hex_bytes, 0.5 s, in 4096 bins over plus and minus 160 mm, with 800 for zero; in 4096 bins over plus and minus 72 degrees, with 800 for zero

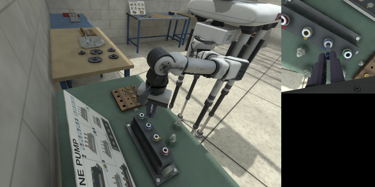R 71 391 352, 0 100 0, -94 0 34, 9. Base. Camera 596, 5 64 77, 100 -8 0

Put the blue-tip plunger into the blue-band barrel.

8077FB884800800800FED800800800
